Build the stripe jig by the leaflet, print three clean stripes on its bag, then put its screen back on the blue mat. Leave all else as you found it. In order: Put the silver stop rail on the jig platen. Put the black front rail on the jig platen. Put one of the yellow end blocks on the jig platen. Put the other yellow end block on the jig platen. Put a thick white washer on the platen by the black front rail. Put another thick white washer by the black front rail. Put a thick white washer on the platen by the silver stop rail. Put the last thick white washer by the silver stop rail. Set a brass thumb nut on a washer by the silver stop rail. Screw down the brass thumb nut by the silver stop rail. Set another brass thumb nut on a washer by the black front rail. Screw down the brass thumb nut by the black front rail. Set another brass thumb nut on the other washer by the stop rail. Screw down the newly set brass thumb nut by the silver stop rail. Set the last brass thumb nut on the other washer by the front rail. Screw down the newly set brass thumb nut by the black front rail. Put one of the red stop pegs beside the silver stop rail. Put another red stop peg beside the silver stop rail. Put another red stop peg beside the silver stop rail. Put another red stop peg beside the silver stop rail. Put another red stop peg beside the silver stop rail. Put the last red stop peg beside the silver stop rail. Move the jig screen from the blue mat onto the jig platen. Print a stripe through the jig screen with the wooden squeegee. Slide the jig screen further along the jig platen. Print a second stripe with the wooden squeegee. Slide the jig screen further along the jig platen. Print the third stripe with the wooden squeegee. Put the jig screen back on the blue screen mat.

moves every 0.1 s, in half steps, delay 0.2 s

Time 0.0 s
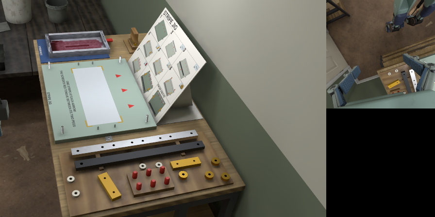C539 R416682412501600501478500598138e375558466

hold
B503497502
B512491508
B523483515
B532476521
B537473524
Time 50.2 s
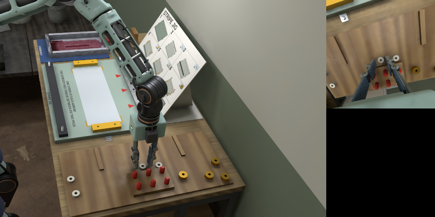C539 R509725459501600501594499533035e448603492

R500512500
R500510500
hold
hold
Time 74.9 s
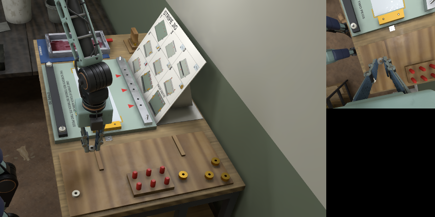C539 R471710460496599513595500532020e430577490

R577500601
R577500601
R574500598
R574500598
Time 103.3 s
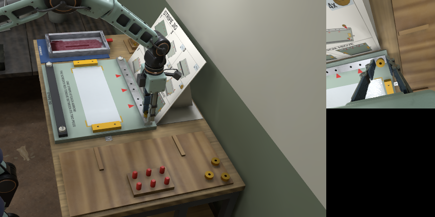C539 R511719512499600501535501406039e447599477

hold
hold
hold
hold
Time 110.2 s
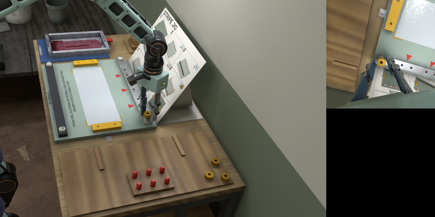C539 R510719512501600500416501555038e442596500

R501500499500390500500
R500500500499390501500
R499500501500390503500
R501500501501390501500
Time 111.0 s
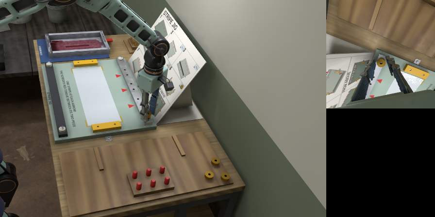C539 R510719512500600501453501412038e446597484

R500502500500434500500
R500500500500464500500
R500498500501488501461
R500500500
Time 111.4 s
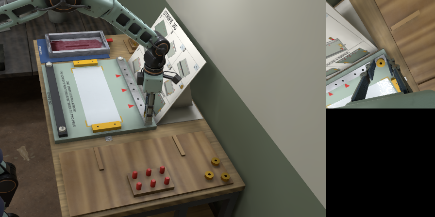C539 R510719512500600501510501401038e447599478

hold
hold
hold
hold
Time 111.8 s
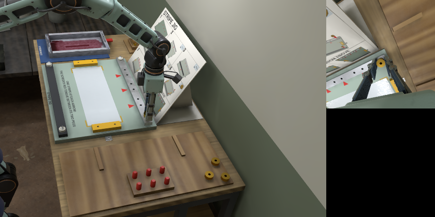C539 R511719512499600501512501401027e448599477

hold
hold
R500500500500526500500
R500500500500554500500
R499500501499580499500e491488532
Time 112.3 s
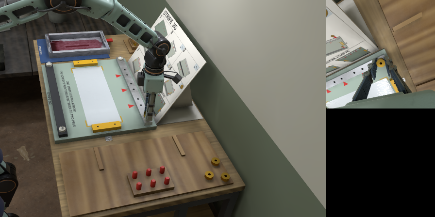C539 R511719512499600501512501401026e448599477

R499500501499600499500
R499500501500608500500
R500500503500610500500
R500500503500610500500
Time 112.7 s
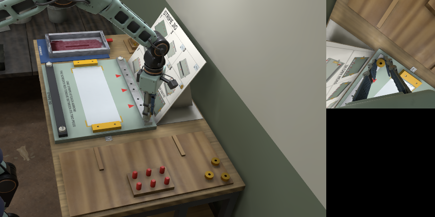C539 R510719512500600501457501410026e446597482

R500500503500610500500
R501500504500610500500
R503500503499608499500e489498545
R503500503500612497500
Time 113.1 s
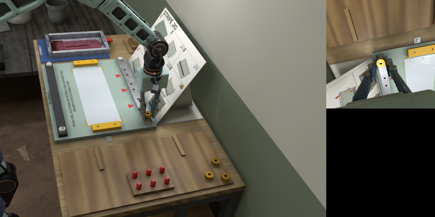C539 R510719512500600501404500471026e444596489

R504500502500610497500
R504500502499610499500
R504500502499610499500
R506500500497610497500
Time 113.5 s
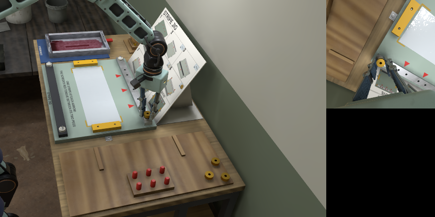C539 R510719512500600500414500551026e442596498

R506500500497610497500
R506500497497610497500
R506500497497610497500
R506500497496608498500e489518542
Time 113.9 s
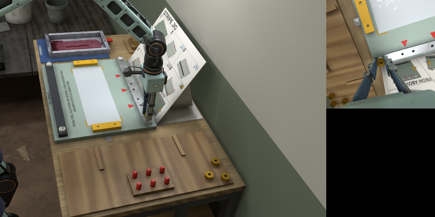C539 R510719512500600500480500598026e440597505

R506500495496610498500
R506500495496612498500
R505500493496610498500
R505500493497608500500
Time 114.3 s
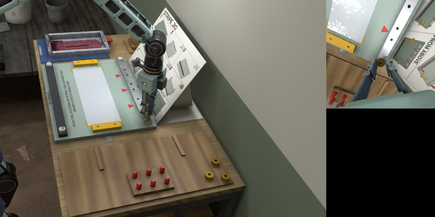C539 R510719513499600500559500581026e438600513

R503500492497610500500
R503500492497610500500
R502500493497612500500e491524529
R500500492497608500500
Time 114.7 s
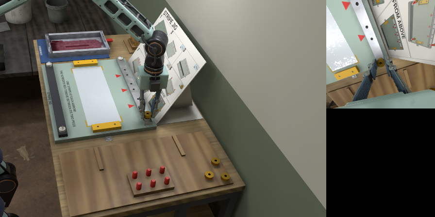C539 R510719513499600501599501512025e437603518

R500500492497610500500
R500500492497610500500
R499500493497608500500
R499500493497592500500
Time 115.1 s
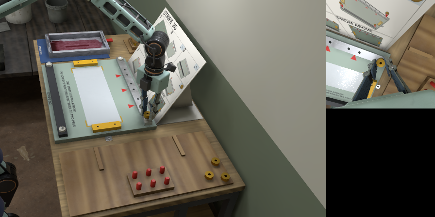C539 R511719513499600502575502434025e435608523

R499500493497566500500
R497500494497536500500
R497500494497512500500
hold
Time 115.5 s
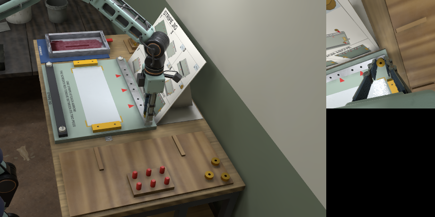C539 R511719513500600502518502402025e434610527

hold
R497500494497500500513
hold
hold
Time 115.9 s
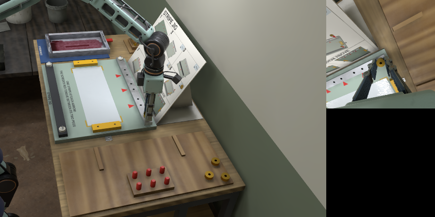C539 R511720513500600502513502401025e434611527

R500502500499498501500
R500502500499484501500
R500500500499462501500e501500499
R500500500501434501500
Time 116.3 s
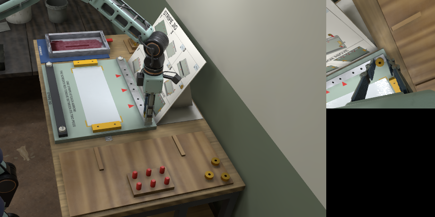C539 R510719512500600501513501401039e434611527

R500502500501410501500
R501500499500396500500
R500498500500388500500e505482482
R500498500500388503500
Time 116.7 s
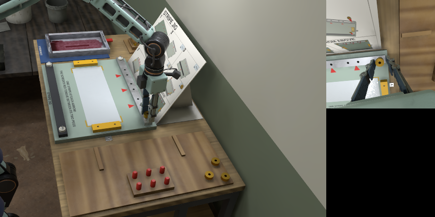C539 R510720512499600501555501417039e435609525

R500500500500390503500
R500500500501392501500
R500500500501390501500
R500498500501388501500
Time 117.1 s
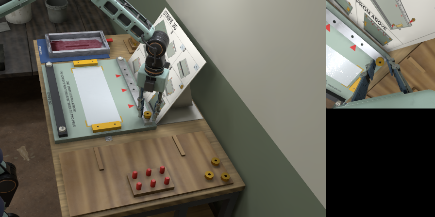C539 R510720512499600499599501485039e436605521

R500500500501392501500e505486479
R501500501500390500500
R500502500500392500500
R500500500501392501500
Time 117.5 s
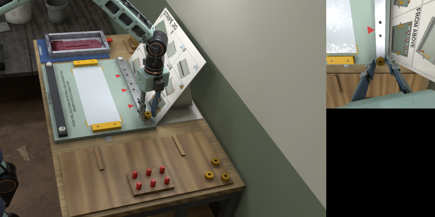C539 R510719512499600499577501564039e438601515

R500498500500390503500
R501500501499388501500
R500500500500392500500
R500500500501390501500
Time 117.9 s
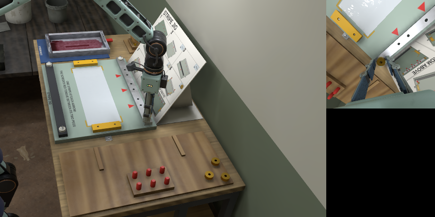C539 R510720512500600499505501600039e440598508

R500500500501390501500
R501500501500390500500
R500500500500392500500e506496471
R500498500500390500500
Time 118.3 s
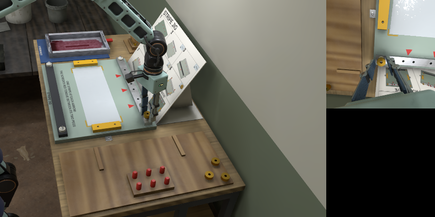C539 R510720512501600500430501571039e442596500

R500500500500388503500
R500500500500390503500
R500502500500390500500
R500500503500390500500
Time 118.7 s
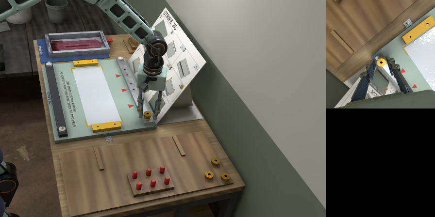C539 R510719512501600500400501497039e443596493

R500498503500392500500
R500500500501392501500
R500500500501388501500
R500500500500400500500
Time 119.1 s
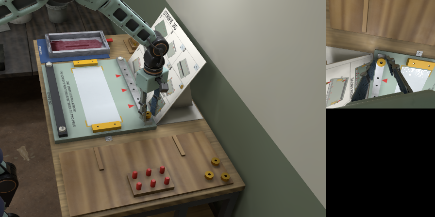C539 R510720512501600500435501424039e445597485

R500502500500422500500
R500500500500450500500
R501500499500476500500
R499500501500494500461
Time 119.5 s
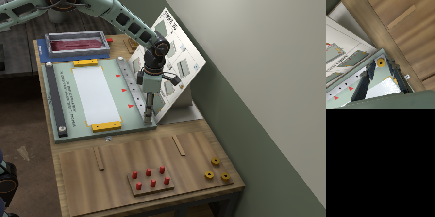C539 R510720512500600501502501400039e447599478

hold
R500500500
hold
hold
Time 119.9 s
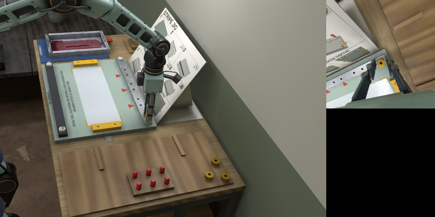C539 R510720512500600501512501401029e447599478

hold
hold
hold
R500500500500526500500e496494514
R500500500500558500500
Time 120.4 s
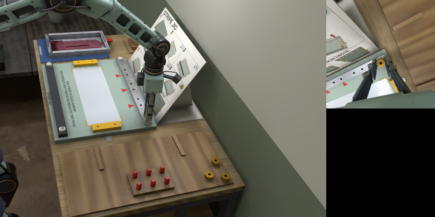C539 R510720512500600501512501401025e447599478

R500500500500586500500
R500500500500604500500
R500500500501612499500
R500500503501616499500
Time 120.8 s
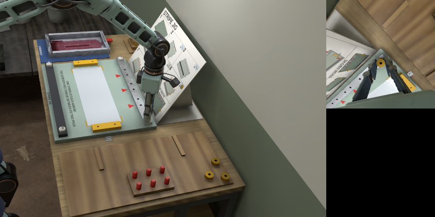C539 R510720512500600501473501404025e447598482

R500500503501616499500
R501500501499616499500
R503500503499616499500
R503502503500614497500
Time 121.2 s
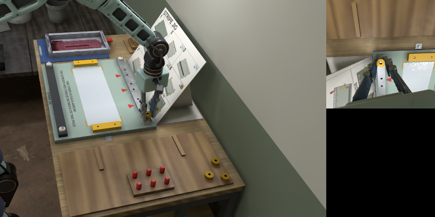C539 R510720512500600501410500457025e445596488

R503502503500618497500
R504502502499618499500e487504549
R504502502497616497500
R506502500497614497500
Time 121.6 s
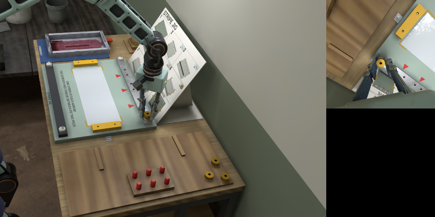C539 R510720512500600501409500542025e443596496

R506502500497614497500
R507502499497614497500
R506502497497616497500
R506502497496614498500
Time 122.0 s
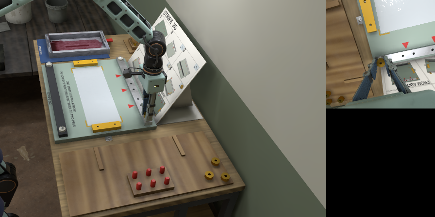C539 R510720512500600500473500596025e440597505

R507502496496616498500
R506502495496618498500
R505502493496616498500
R505502493496614498500
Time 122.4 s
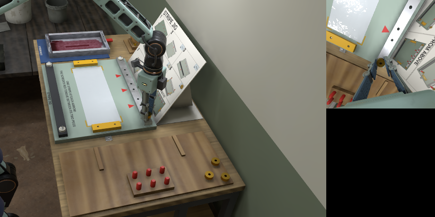C539 R510720513499600501557500582025e439600512

R503502492497596500500
R503500492497580500500e493520525
R503502492497570500500
R500502492497568500500
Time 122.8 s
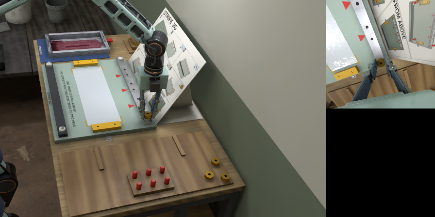C539 R510720513499600501597501523025e437603518

R500502492497570500500
R500502492497570500500
R500502492497570500500
R500502492497568500500
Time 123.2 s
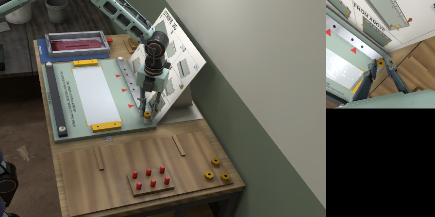C539 R510720513499600501593501463025e436606522

R498502491497570500500
R498502491497570500500
R498502491497570500500
R499502493497570500500
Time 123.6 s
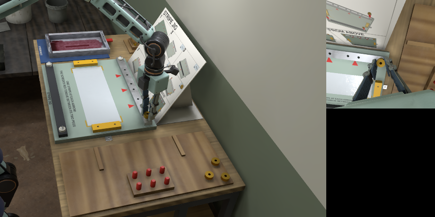C539 R511720513499600502562502422025e435609525

R497500494497572500500
R500500500500488500500
hold
hold
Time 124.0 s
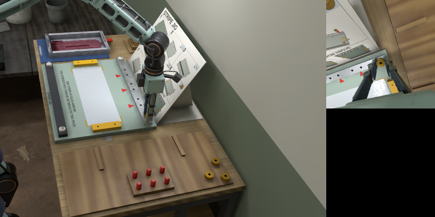C539 R511720513500600502517502401026e434611527

hold
hold
R499500499500496500513
hold
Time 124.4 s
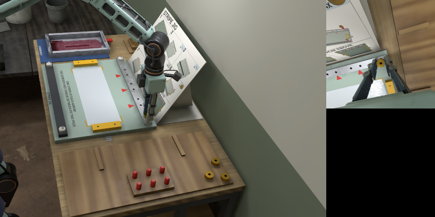C539 R511720513500600502532502405025e435610526

hold
hold
R501498501
R500486500
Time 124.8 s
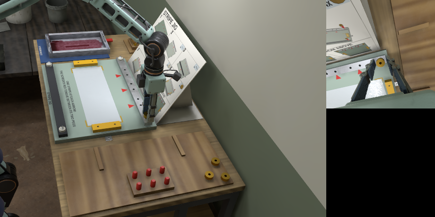C539 R511720513500600502533501406039e434610526

R500472500
R503458497500490500500
R509454492499476499503
R518466478497448497500
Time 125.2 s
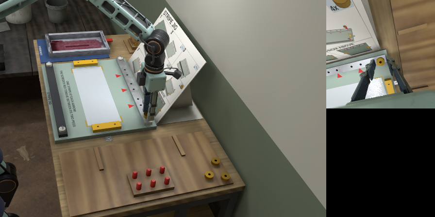C539 R511717513500600502533502406039e434608526

R526486469496418496500e511490477
R532498463493402495500
R535500461490396495500
R536500459489392497500
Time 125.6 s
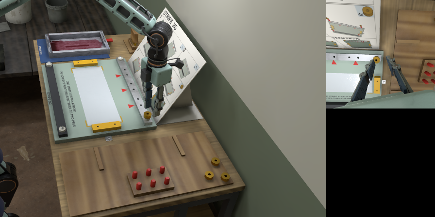C539 R513710510502600501559499420042e434604522

R536500459489392497500
R536500459486392496500
R535498461485392498500
R533498462483392499500
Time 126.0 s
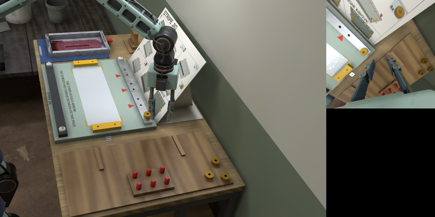C539 R522710500508600496600492496042e439602514

R535500461482394500500e516500467
R536500459480394502500
R536500459479394503500
R533500459477394504500
